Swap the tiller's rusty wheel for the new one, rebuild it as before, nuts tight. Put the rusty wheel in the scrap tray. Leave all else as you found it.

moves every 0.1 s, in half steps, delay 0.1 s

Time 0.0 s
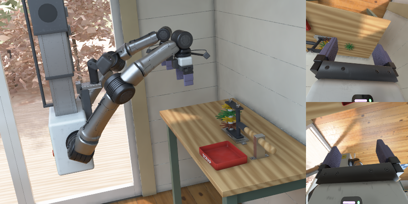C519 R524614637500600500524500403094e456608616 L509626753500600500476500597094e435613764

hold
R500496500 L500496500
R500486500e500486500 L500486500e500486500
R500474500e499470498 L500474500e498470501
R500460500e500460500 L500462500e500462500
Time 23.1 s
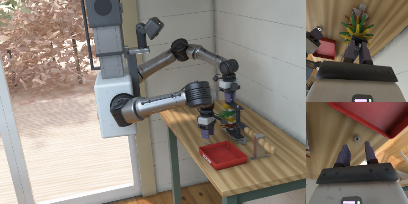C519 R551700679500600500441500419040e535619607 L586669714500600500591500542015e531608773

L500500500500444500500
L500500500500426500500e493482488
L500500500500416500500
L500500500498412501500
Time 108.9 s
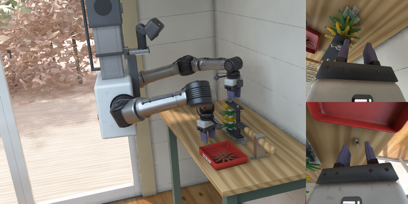C519 R551705679500600500420500440040e536620608 L594668721500600500572500569040e537633780

L516500459500494500500
L493502462499492498500
L476500470499492498500
L465500482500494500500e499494514
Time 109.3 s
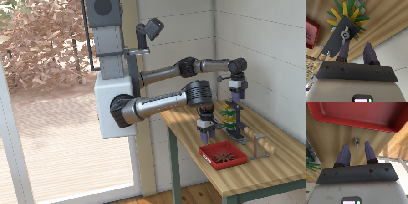C519 R551705679500600500420500440040e536620608 L596668713500600500569500573039e538633770

L457500504500494500500e494492541
L452502526500494500500
L453502541500492500500
L459500541500492500500
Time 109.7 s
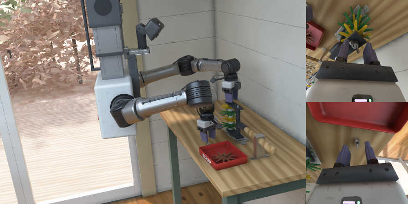C519 R551704679500600500420500440040e536620608 L587669715501600500565499576040e537632777

L479500540498494501500
L501500540500494503500
L520500535501492502500
L532500523500492500500
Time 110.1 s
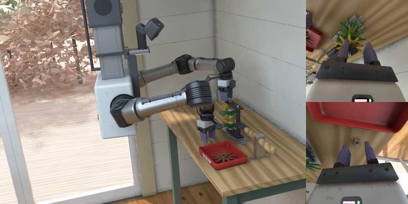C519 R551705679500600500420500440040e536620608 L584669723500600500561500579040e535633788

L541500503500494500500
L546500481500494500500
L548500467502494499500
L545500464502494499500
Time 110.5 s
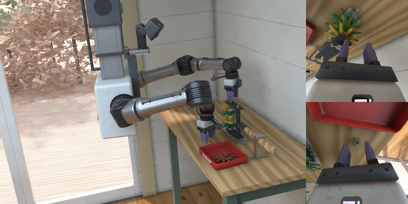C519 R551705679500600500420500440040e536620608 L593669722500600500557500582040e536634783

L524500463500492500500
L501502463500492500500e500492469
L481502467499494498500
L470500475499494498500
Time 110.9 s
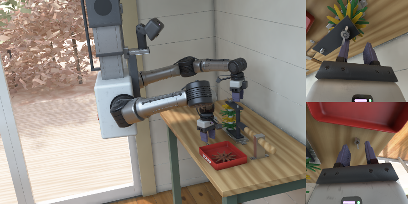C519 R551705679500600500420500440040e536620608 L596669715500600500553500585039e538633771

L458500496500494500500
L453500515500494500500
L463500512500496500500
L482500497
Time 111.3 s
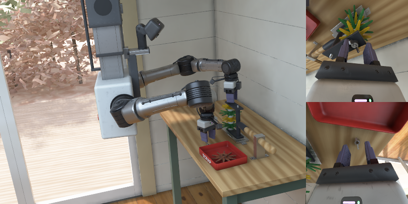C519 R551704679500600500420500440040e536620608 L588669715501600500549500587040e537632777

L495500491
L499500496
hold
L500500500500500500460
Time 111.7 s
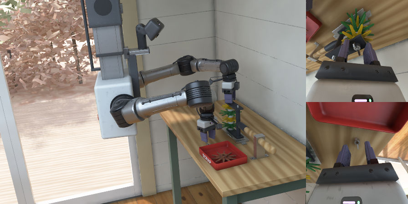C519 R551705679500600500420500440040e536620608 L586669714501600500548500587040e537633778

hold
hold
hold
hold
hold
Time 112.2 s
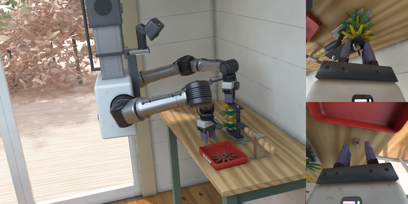C519 R551705679500600500420500440040e536620608 L586669713501600500548500587028e537633778

hold
hold
hold
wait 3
R500520500 L500500500500524500500
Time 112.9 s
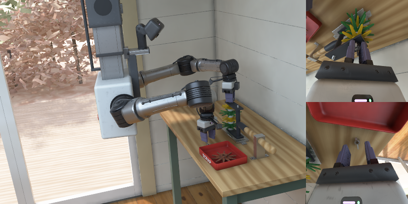C519 R551705679500600500420500440040e536620608 L586669713501600500548500588015e537633778

R500538500 L500500500500550500500
R500538500500502500500 L500500500500568500500
R500528500 L500500500500578500500e500500500
R500516500 L500500500500582500500
